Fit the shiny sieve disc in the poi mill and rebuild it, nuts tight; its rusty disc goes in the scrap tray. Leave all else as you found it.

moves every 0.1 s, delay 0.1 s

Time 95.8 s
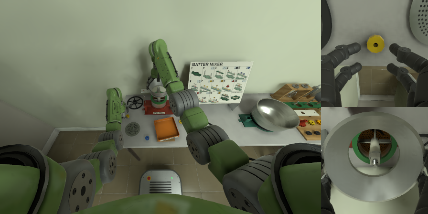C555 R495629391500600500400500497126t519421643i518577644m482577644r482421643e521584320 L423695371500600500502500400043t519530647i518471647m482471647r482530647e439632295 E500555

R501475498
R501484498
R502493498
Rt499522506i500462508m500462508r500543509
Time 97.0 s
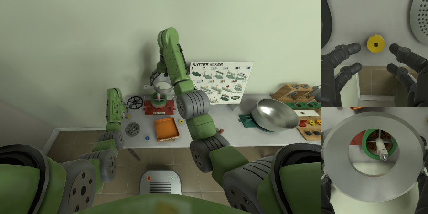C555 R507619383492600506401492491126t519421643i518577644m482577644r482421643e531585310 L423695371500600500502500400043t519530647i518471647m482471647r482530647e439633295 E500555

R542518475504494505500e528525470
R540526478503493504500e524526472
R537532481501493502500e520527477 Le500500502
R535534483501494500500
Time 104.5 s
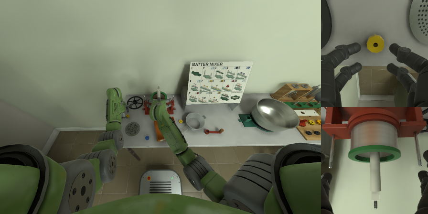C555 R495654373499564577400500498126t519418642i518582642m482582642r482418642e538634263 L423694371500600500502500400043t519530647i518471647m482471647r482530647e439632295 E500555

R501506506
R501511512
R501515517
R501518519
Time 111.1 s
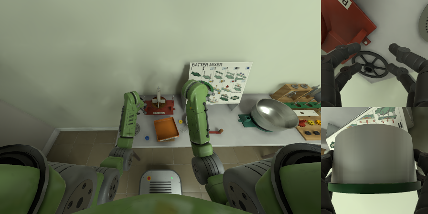C555 R563622366545566560421500561112t519435649i518563647m482569646r482430646e544624265 L460676373500593538427526437042t519529647i518471647m482471647r482530646e452642276 E500555

R532503489501510498500 L524487499507515506500
R522502492501507499500 L524486500508515506500
R513501494501504499500 L524486500508514507500
R505499496 L524487499508514507500
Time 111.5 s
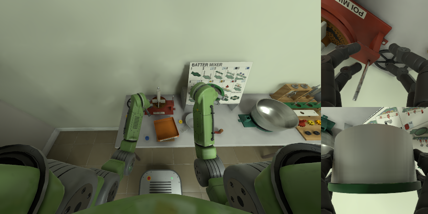C555 R573624363553565555428500569112t519435649i518563647m482569646r482430646e546625263 L471670374500588548412523458042t519529647i518471647m482471647r482530646e454642273 E500555

L525487499508514507500
L524487499507514508500
R499499499i501445496m501469506r501535506 L524487499507513509500
L524487499508513509500
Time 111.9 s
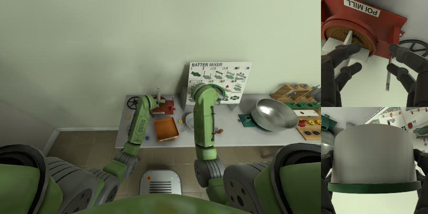C555 R574624362553564555428500569112t519435649i518563647m482569646r482430646e546625263 L482664374500582557403515480042t519529647i518471647m482471647r482530646e457643271 E500555

L524487500508513509500
L521488500507511508500
L517489499506509507500
L512492499504507505500
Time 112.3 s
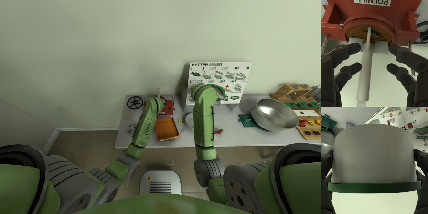C555 R574624363553564555428500569112t519435649i518563647m482569646r482430646e546625263 L492659375501576565400503498042t519529647i518471647m482471647r482530646e459643270 E500555

Ri501444495m501469506r501534506 L507496499502504503500
L503498499
hold
Ri501444495m501470506r501534506
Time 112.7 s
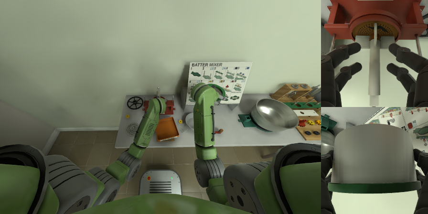C555 R574624363553564555428500569112t519435649i518563647m482569646r482430645e546625263 L494658375501575567400500501042t519529647i518471647m482471647r482530646e460642270 E500555

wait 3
R498498498 L498499498
hold
R498498498i501444495m501470506r501534506
Ri501444495m501470506r501534506
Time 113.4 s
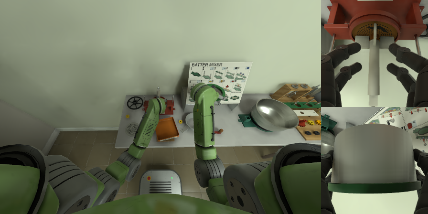C555 R573623362553564555428500569112t519435649i518563647m482569646r482430645e546625263 L494658375501575567400500501042t519529647i518471647m482471647r482530646e460642270 E500555

Ri501444495m501470506r501534506
Ri501443495m501471506r501533506
Ri501443495m501471506r501533506 L499502501
Rt499533502i501443495m501471506r501533506 L499505506
Ri501443495m501471506r501533506 L500510512
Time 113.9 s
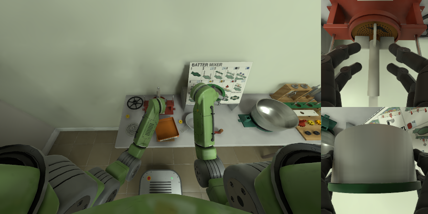C555 R573623362553564555428500569112t519435649i518563647m482569646r482430645e546625264 L494660377501575567400500501042t519529647i518471647m482471647r482530646e460642271 E500555

Ri501443495m501471506r501533506 L500515518501500500500
Ri501443495m501471506r501533506 L500517519
Ri501443495m501471506r501533506 L499515517
Ri501443495m501471506r501533506 L499512513
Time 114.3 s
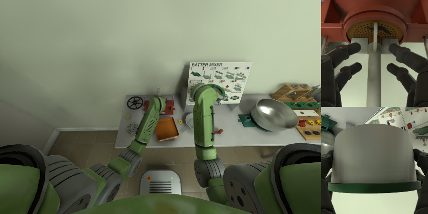C555 R573624362553564555428500569112t519435649i518563647m482569646r482430645e546625263 L494667385501574567400500501042t519529647i518471647m482471647r482530646e461642275 E500555

Ri501443494m501471505r501533506 L500509510
Ri501443494m501471505r501533506 L500506506
Ri501443494m501471505r501533506 L499502501
Ri501443494m501472505r501533506
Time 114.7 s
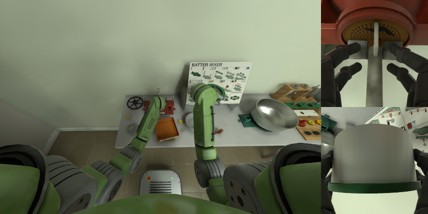C555 R573623362553564555428500569112t519435649i518563647m482569646r482430645e546625263 L494670388501574567400500501042t519529647i518471647m482471647r482530646e462641277 E500555

Ri501442495m501472506r501533506
Ri501442495m501473506r501533506 Lt500495500i500506500m500505500r500495500
Ri501442494m501473505r501533506
Ri501442494m501472505r501533506 Lt500495500m500505500
Ri501442494m501472506r501532506 Lt500495500i500506500m500505500r500495500
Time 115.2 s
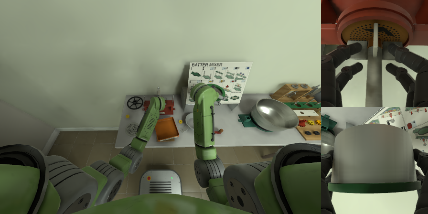C555 R573623362553564555428500569112t519435649i518563648m482569646r482430645e546625263 L494669388501574567400500501033t519524647i518476647m482475647r482525646e462641277 E500555

Ri501442494m501473506r501533506 Lt500495500i500506500m500505500r500495500
Ri501442494m501473506r501533506 Lt500495500m500505500r500495500
Ri501442494m502472506r502532506 Lt500495500i500506500m500505500r500495500
Ri501442494m502472506r502532506 Lt500495500i500506500m500505500r500495500
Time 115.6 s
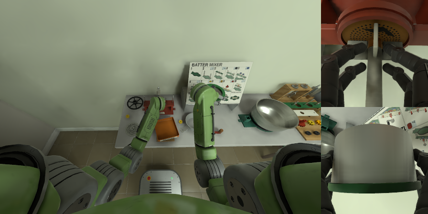C555 R573623362553564555428500569112t519435649i518563648m482569646r482430646e546625263 L494669387501574567400500501022t519519647i518481647m482480647r482521647e462641277 E500555

Ri501442494m502472506r502532506 Lt500495500i500506500m500505500r500499500
Ri501442494m502472506r502532506 Lt500495500i500506500m500500499r500501500
Ri501442494m502472506r502532506 Lt500495500i500506500
Ri501442494m502472506r502532506 Lt500495500i500506499m500500499
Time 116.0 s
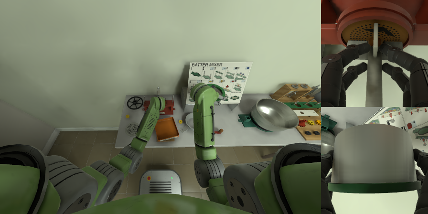C555 R573623362553564555428500569112t519435649i518563648m482569646r482430646e546625263 L494669388501574567400500501008t519512647i518489647m482481647r482521647e462641277 E500555

Ri501442494m502472506r502532506 Lt500495500i500506500r500499500
Ri501442494m502473506r502532506 Lt500499500i500506500m500499500
Rt498533502i501442494m502473506r502532506 Lt500493496i500511495m500511496r500488496
Ri501442494m502473506r502532506 Lt500486493i500521488m500521492r500477491
